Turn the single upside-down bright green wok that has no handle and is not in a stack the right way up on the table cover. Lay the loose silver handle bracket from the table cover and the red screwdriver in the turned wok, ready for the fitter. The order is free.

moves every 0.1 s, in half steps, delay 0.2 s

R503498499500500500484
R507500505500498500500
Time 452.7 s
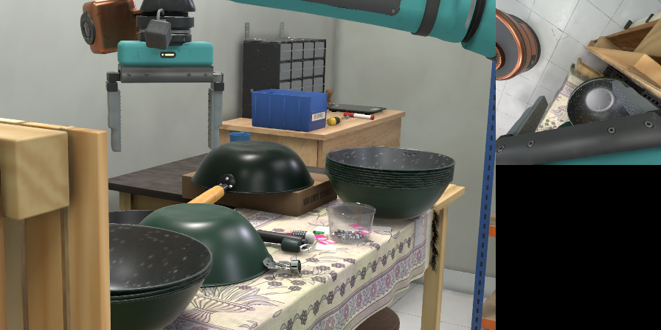C512 R476543489500600500403500476110

R511504512502496501500
R520510534502492501500
R533518557503486502500
R544528584502480504500
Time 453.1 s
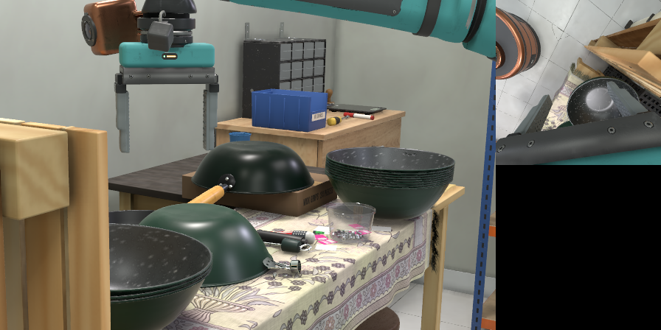C512 R477544490500600500403500475094

R554538601504474505500
R559542611504470505500
R563544617507470505500
R563544619507470505500
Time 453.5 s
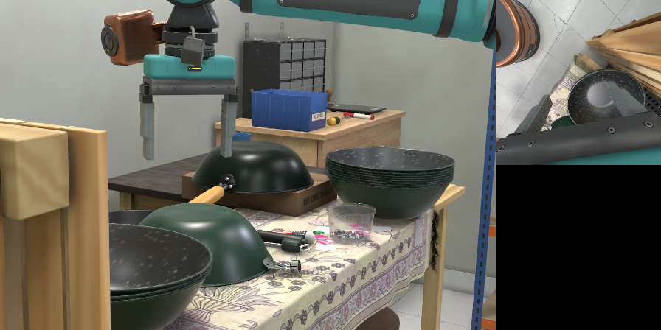C512 R483549504498600501407499464094

R563544619507470505500
R563544619507468505500
R562544618507468505500
R562544618505468506500
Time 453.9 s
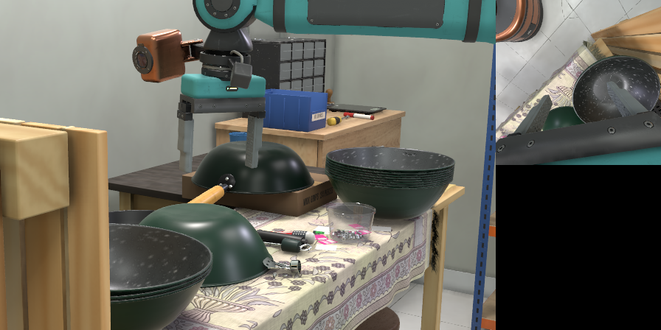C512 R493557523495600503414498448094

R562544618505468506500
R563542619505468506500
R563544619507468505500
R563544619507470505500
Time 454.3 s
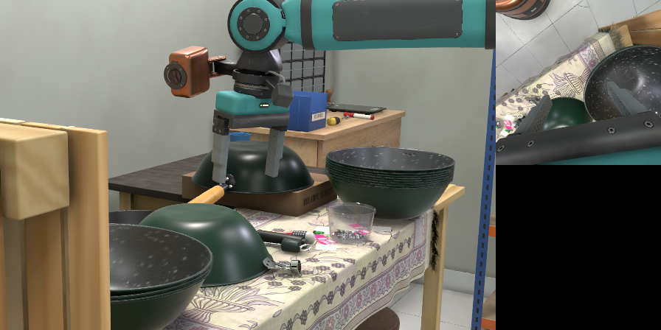C512 R502564542491600505425497434094

R563544619507470505500
R562544618507470505500
R562544618507468505500
R562542618507468505500
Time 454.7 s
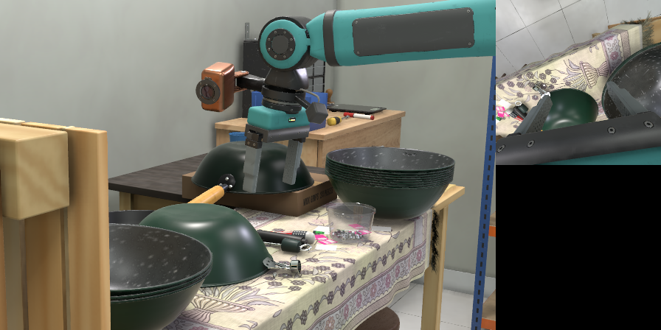C512 R512572562488599506438497421094

R563544619507470505500
R562544618507470505500
R563546617507470505500
R556556609507472505500
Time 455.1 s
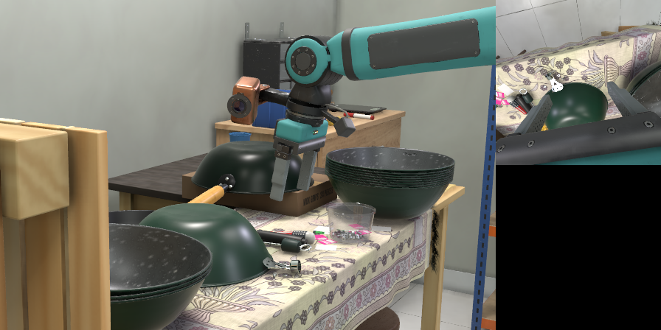C512 R521579581484598506453498412094

R545572600505476503500
R525592576503482502500
R506602548
R494594523
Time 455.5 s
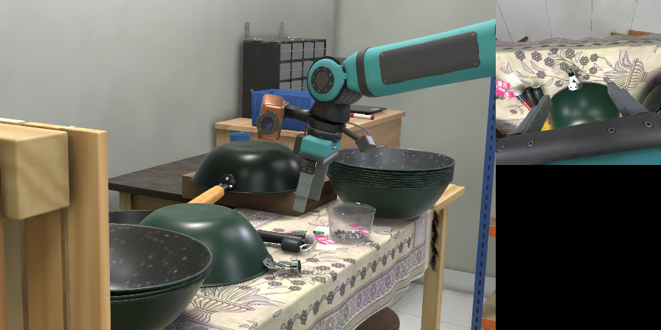C512 R530589599480598506467499406094

R490572508
R493544503
hold
hold
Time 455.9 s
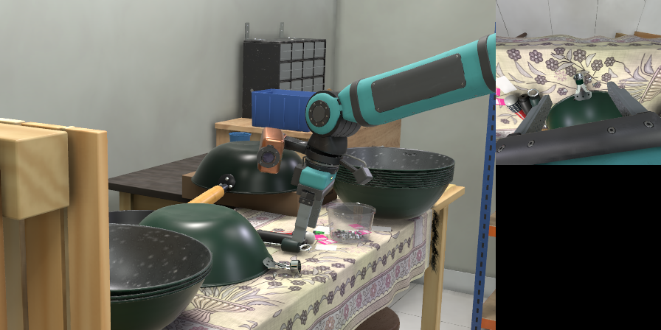C512 R529604604480598506470500405094

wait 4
R504496498
R504494498
hold
hold
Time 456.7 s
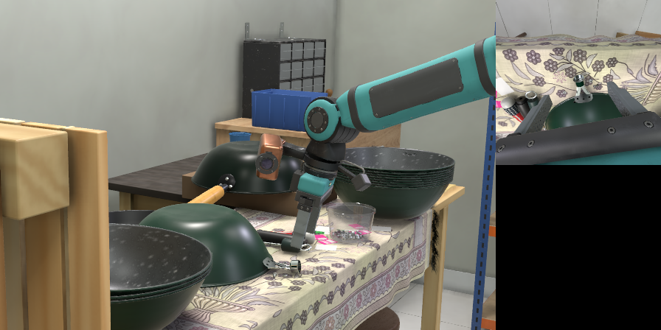C512 R528606604480598506470500405094

hold
R501498498500500500460
R498508499500500500460
R496522499502500501460
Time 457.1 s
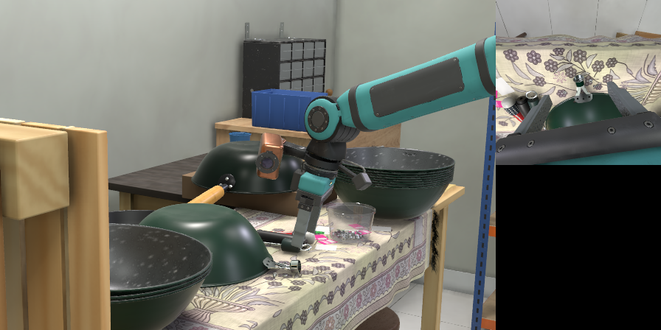C512 R529606604480598506470500405094

R490540500502502501471
R486554500
R484558501500502500500
R487554501
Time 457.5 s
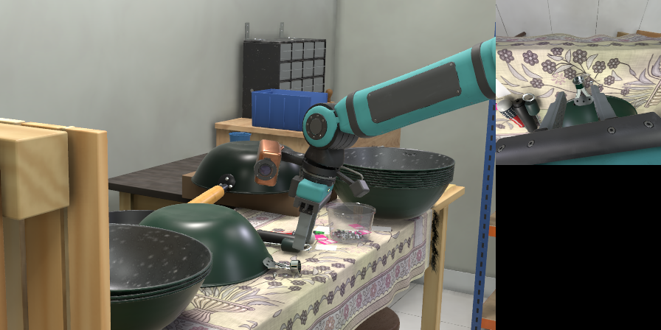C512 R527610604480598507470500405042

R492546502
R494536501
R497522501
hold
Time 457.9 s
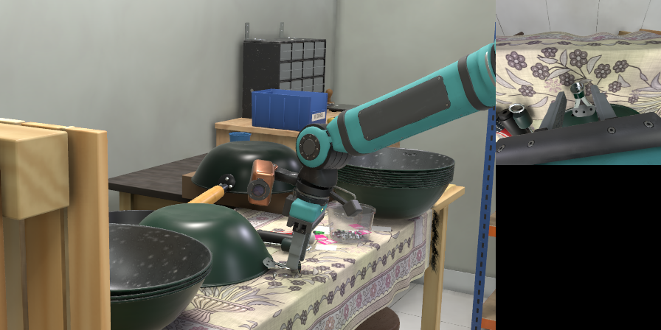C512 R525619604480598506469500405042

hold
hold
hold
R501496498500500500460
R501496498500500500460
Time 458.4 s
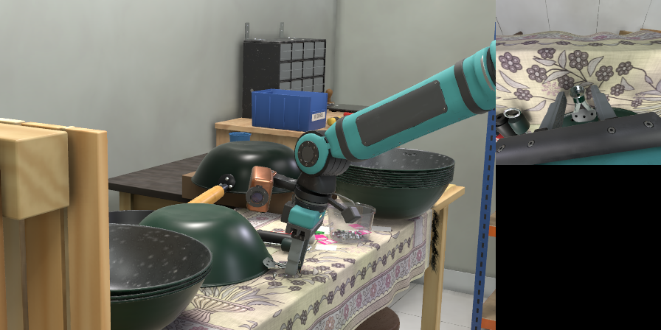C512 R525621604480598507469500405042

R501496498500500500470
hold
R503492499
R506480499
R511458498
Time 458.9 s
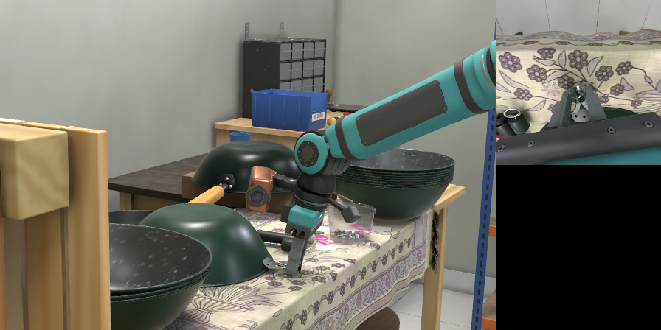C512 R524621604480598506469500405025

R517430497
R519416515
R519420550498500496500
R516442586497500493500
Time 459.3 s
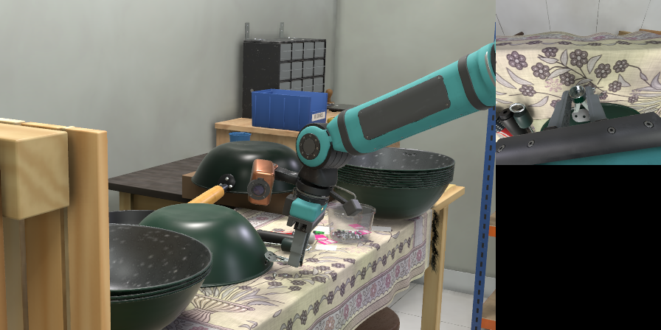C512 R525616604480598506469500405025

R512470616495502489500
R510488629496500488500
R508498632498500489500
R507500634498500489500
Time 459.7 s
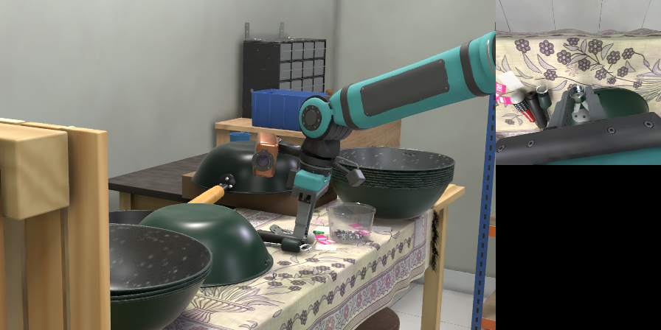C512 R528606615483598505469499405025

R507500634498500489500
R509500635498500489500
R507502634498500489500
R507502634498500489500
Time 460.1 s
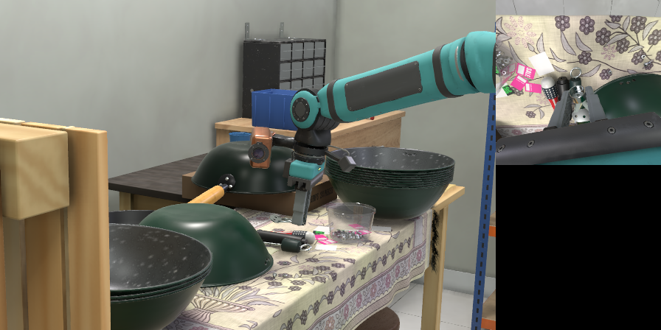C512 R529606637489599503469499405025

R507500634498500489500
R508514622498500489500
R507540599498500492500
R505558567499500494500
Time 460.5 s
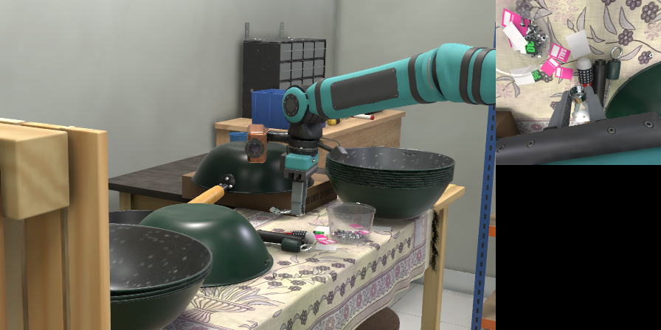C512 R529607659496600501469500405025

R504564537
R503554514
R502542501
R501526498
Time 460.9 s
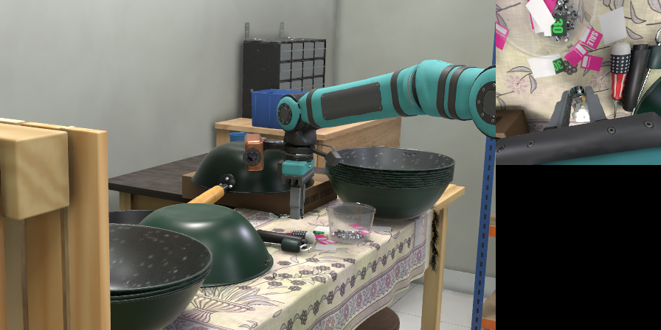C512 R530615672500600500469500405025

R501514498
hold
hold
hold
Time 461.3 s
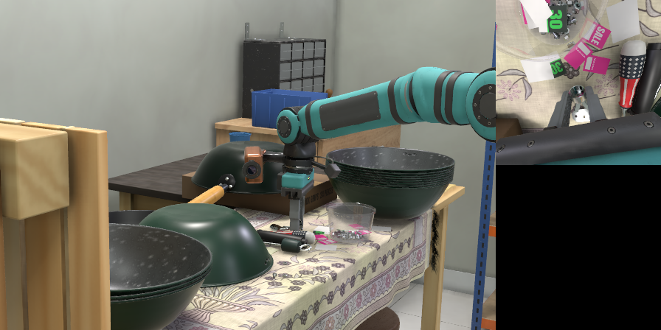C512 R530621673500600500469500405025

R501496498500500500515
hold
hold
hold
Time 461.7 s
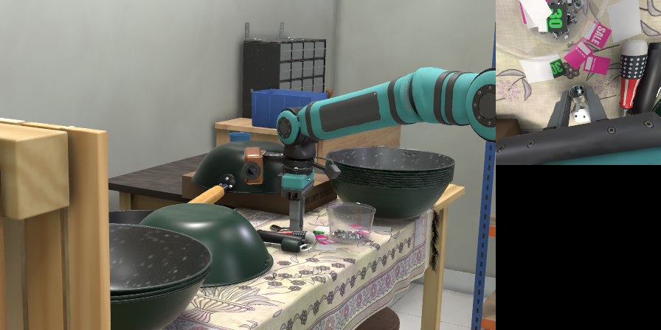C512 R530621673500600500469500405037

R504492498
R504480498
R503458495
R501432488
R493426464
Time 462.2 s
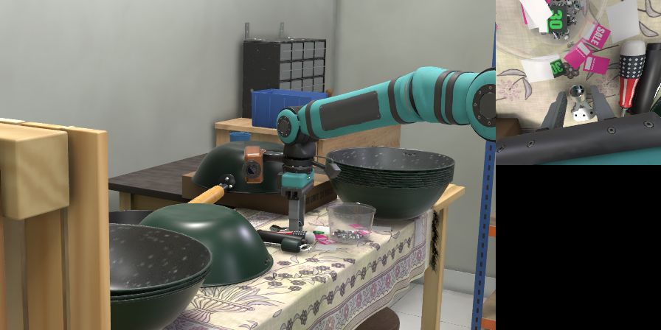C512 R530620673500600500469500405040

R487442428500498500500
R481468394500496500500
R479490376
R477500368500496500481
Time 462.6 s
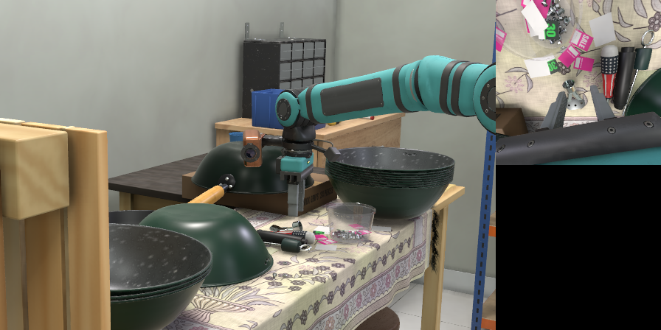C512 R529610666500600500469500405040

R476502366500496500500
R476504366500494500500
R476504366
R477504365499494502500
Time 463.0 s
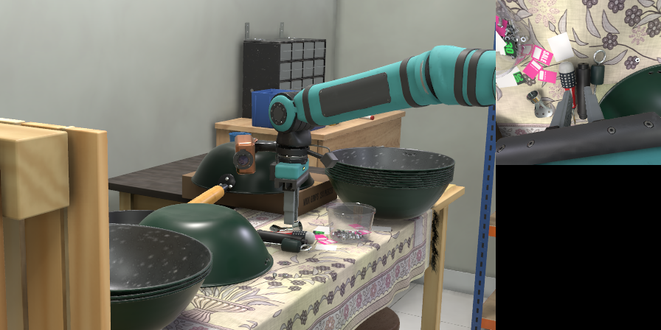C512 R525610645500600501472501404021

R477504365
R477504365499494502500
R476504366
R475508371500496500500
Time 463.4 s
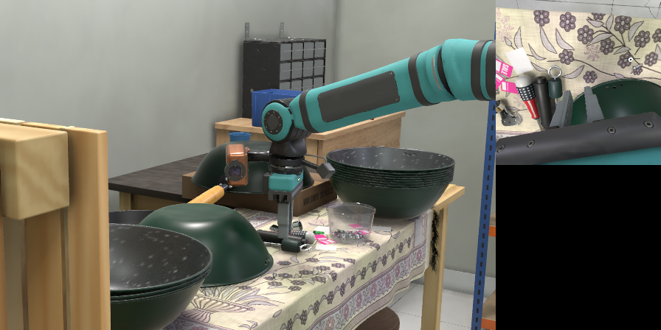C512 R521611624500600501474501403021

R476518376498496499500
R483530401
R490546437
R498548472
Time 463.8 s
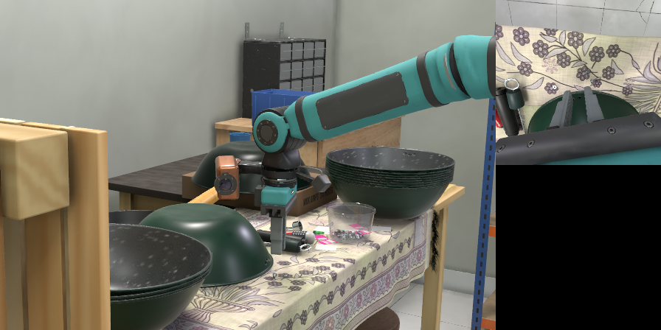C512 R516613603500600501477501403021

R500544490
R502530497
hold
hold
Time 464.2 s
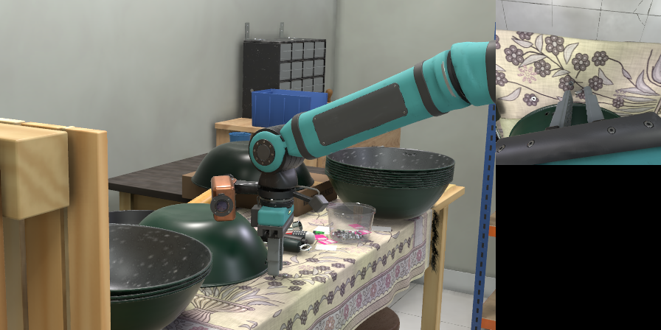C512 R515621598501600500477500403021

hold
hold
R501496498502500501489
hold
hold
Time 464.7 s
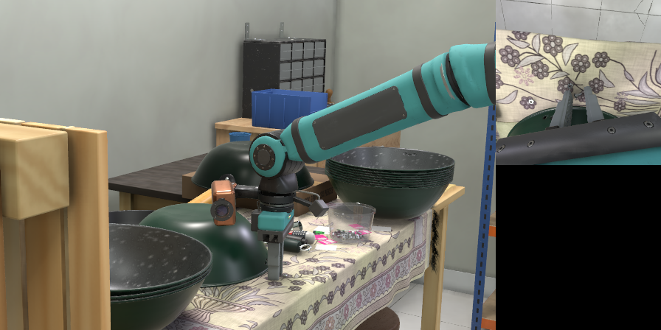C512 R516623598500600500477500403021

hold
R503492499
R503482499500500500497
R510472510500500500497
R527464528500500500497
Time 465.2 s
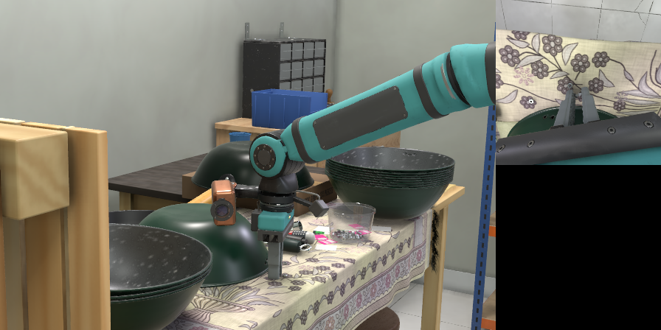C512 R515623598500600501477501403013

R548468550499500502497
R569478572499500502497
R582490586500500500497
R588496595500500500497
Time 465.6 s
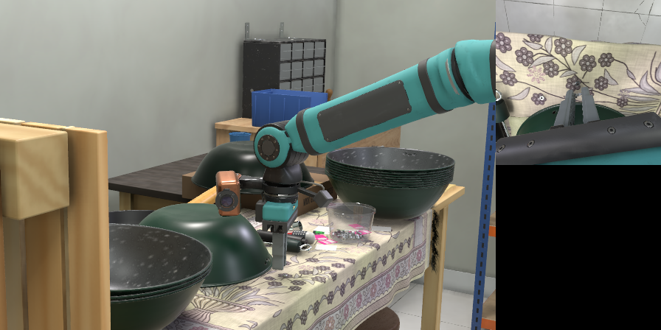C512 R518618601500600500477500403013

R586498594501500498497
R582496589501500498497
R567502571501500498497
R550514551500500500506
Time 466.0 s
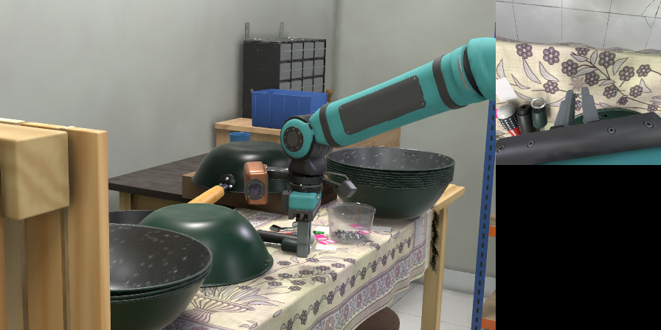C512 R531617616499600500477500403013

R530524531
R517528514
R509524504
hold
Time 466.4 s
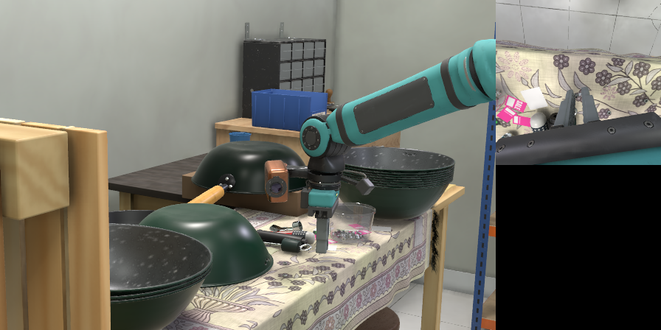C512 R540619626500600500477500403013

R501504498
hold
hold
R501498498500500500510
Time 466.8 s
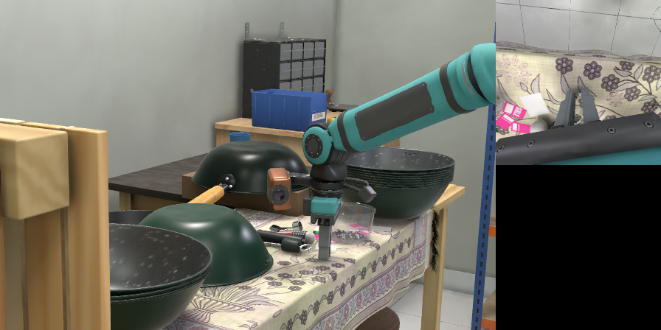C512 R541623626500600500477500403013

R501498498500500500509
hold
hold
R503490499
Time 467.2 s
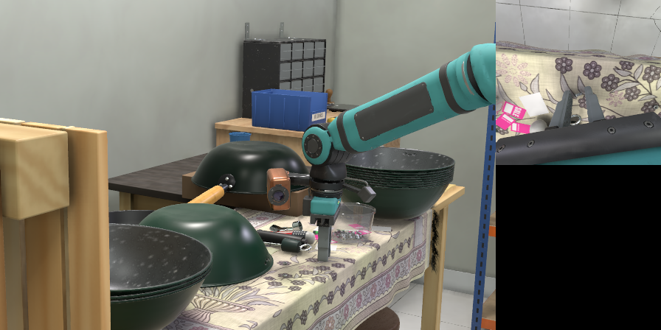C512 R541623626500600500477500403022

R503478499
R496468492500506500500
R484464477500516500500
R471472458500528500500
R461482444500538500500
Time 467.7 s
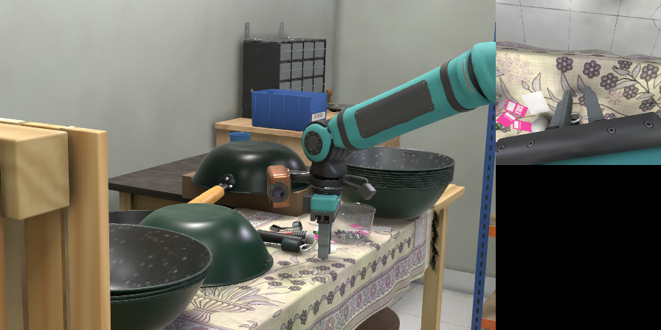C512 R541620626500600500477500403022

R453490434502544501500
R450496431502546501500
R450496431500546500500
R450498431500546500500
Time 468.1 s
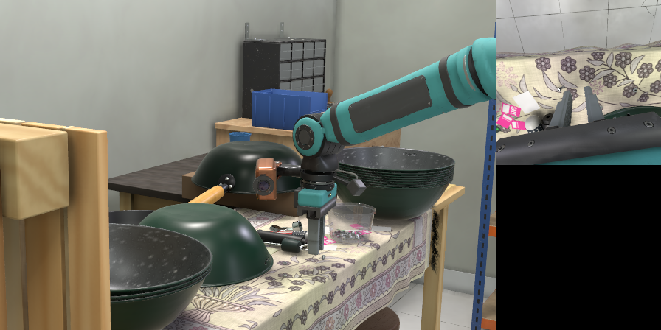C512 R535617619500600500460500409022

R450498431499546502496
R450498431499546502500
R457502439499542502500
R467514453500532500500
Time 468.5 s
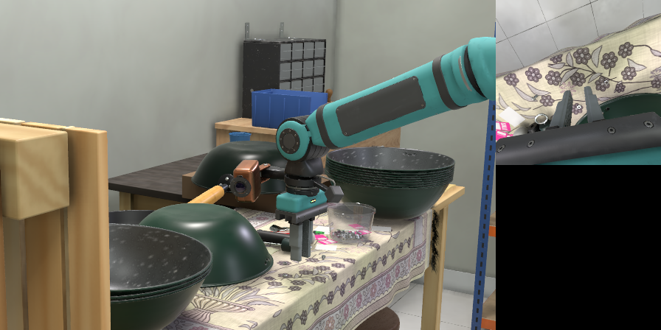C512 R527617608500600500437500422018

R482524470500520500500
R491530484
R497524493
R501514498
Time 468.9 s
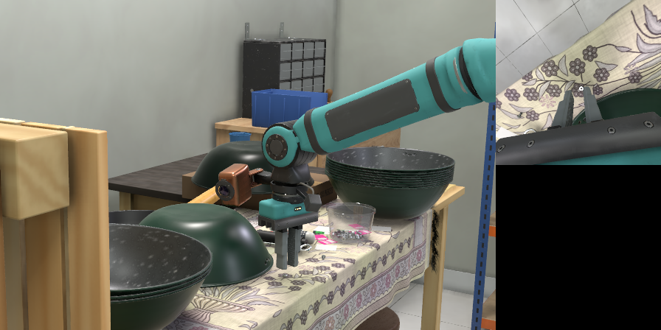C512 R521619600500600500423500436018

hold
hold
hold
R501496498500500500489
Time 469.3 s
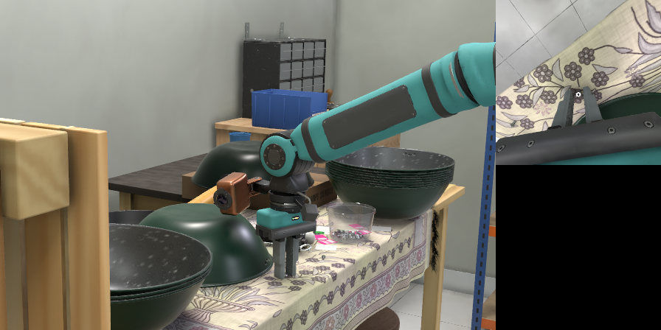C512 R520623599500600500422500437018

hold
hold
hold
R503496499
R503486499
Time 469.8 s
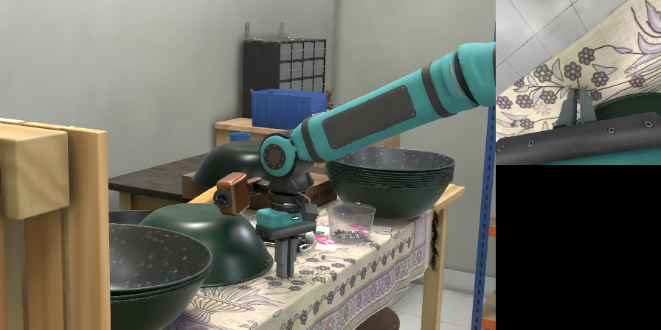C512 R520623599500600500422500437008

R506476502
R524466514
R546466532
R573474553
R589484564
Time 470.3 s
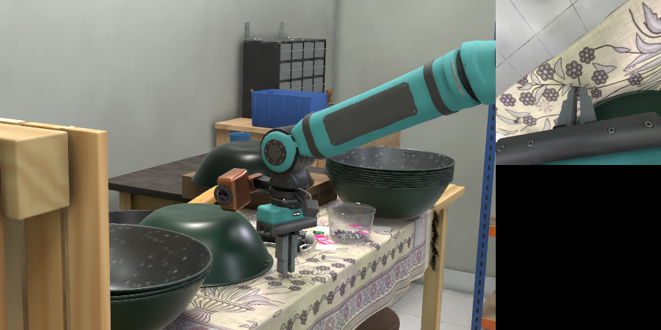C512 R521620599500600500422500437008

R597492570
R593498567
R571508552
R549520534
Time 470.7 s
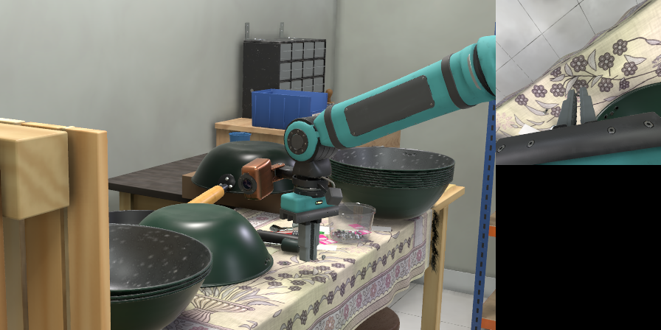C512 R533617609500600500422500437008

R526528518
R514528507
R506520502
hold
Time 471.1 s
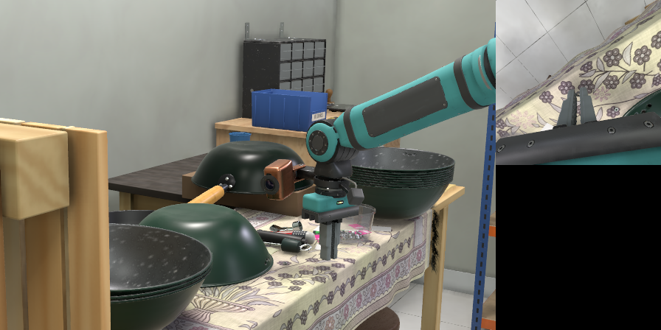C512 R543620616500600500422500437008

hold
hold
hold
R501496498502500501510
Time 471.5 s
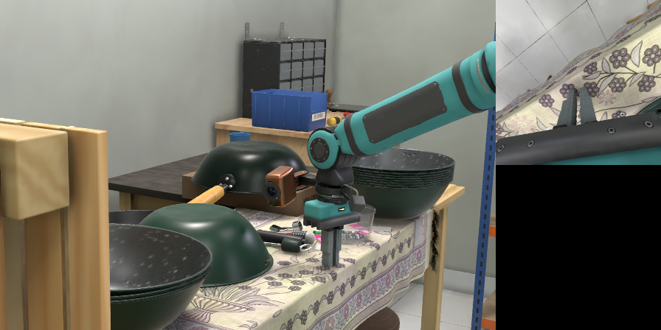C512 R543623616500600500422500437008

hold
hold
hold
R503492499
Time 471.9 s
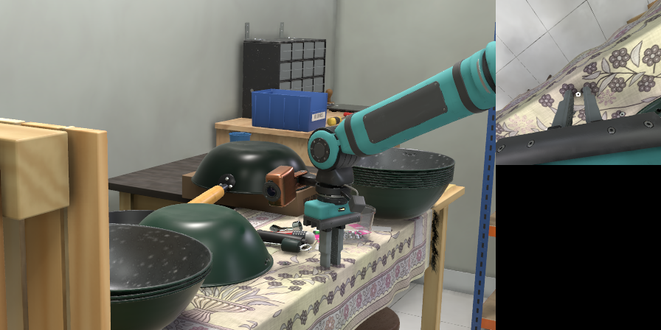C512 R543623616500600500422500437018

R503478499
R496468499500506500500
R484464499500520500500
R471472499500532500500
R463482501500542500500
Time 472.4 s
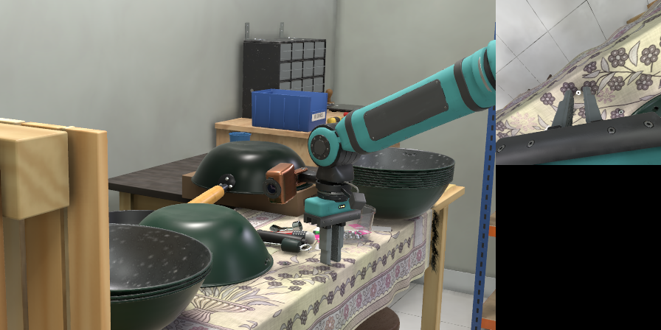C512 R543620616500600500422500438018

R460492501500546500500
R460494501500550500500
R458496500500550500500
R458496500499550502500
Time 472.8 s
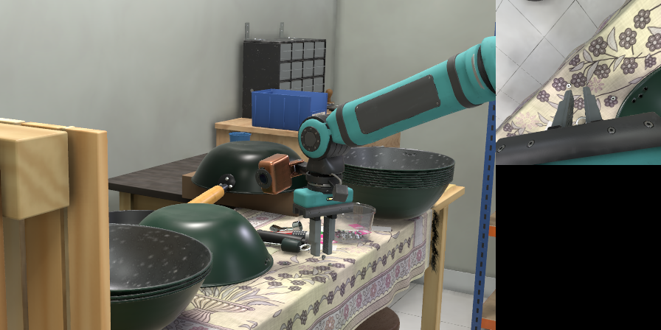C512 R538617617500600500411500455018

R458498500499550502500
R458498500500550500500
R458496500502548501500
R458496500502548501500
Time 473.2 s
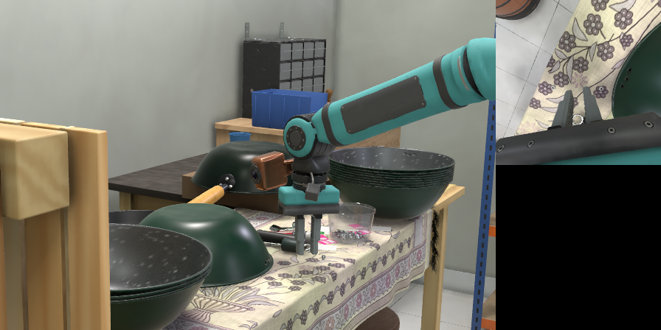C512 R531617617500600500402500481018

R461504500500544500500
R470514501500536500500
R480524501500524500500
R491528499
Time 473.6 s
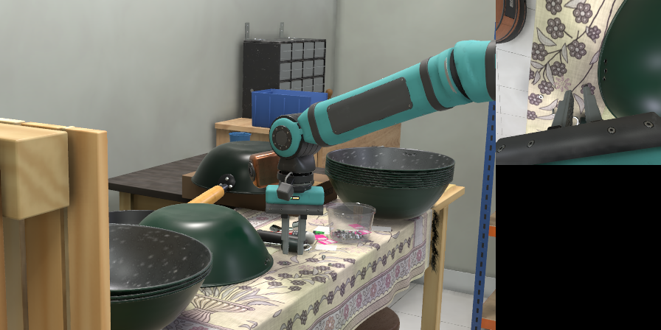C512 R524617617500600500400500508018

R497524498
hold
hold
hold
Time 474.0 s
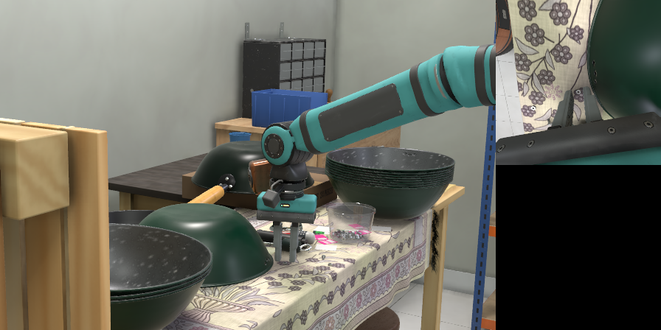C512 R521622617500600500402500519018

hold
R503498499500500500490
hold
hold
hold
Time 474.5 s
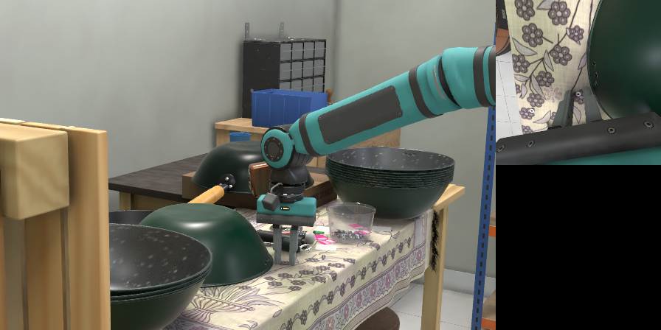C512 R521623617500600500402500519010

R501492498
R503484499500500500497
R509480508500500500506
R525480524
R536486539
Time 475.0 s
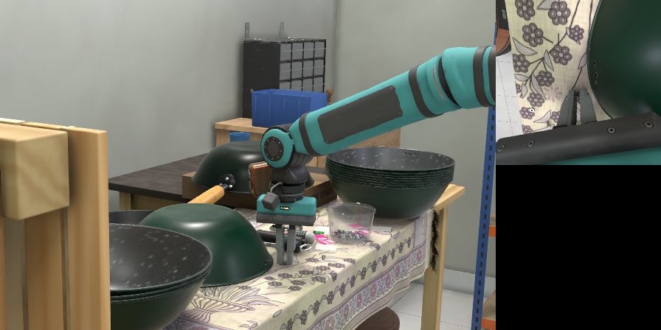C512 R521622617500600500402500519007

R541496546
R533504537
R521514522
R510514510
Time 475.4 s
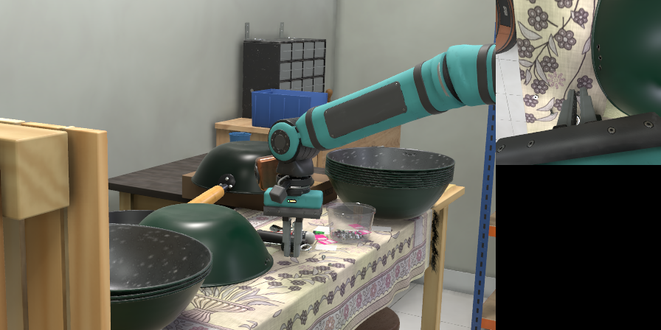C512 R525620622500600500402500519008

hold
hold
hold
hold
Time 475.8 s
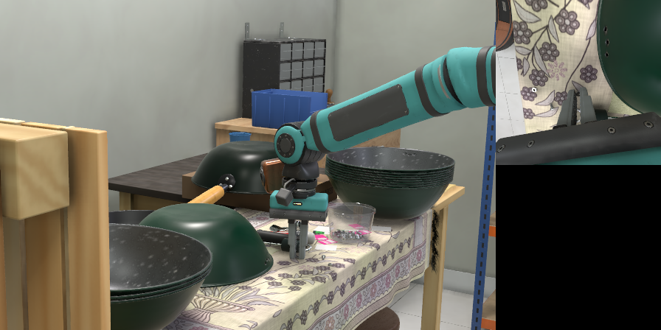C512 R528622625500600500402500519008

R501498498502500501510
hold
hold
hold
R503490499
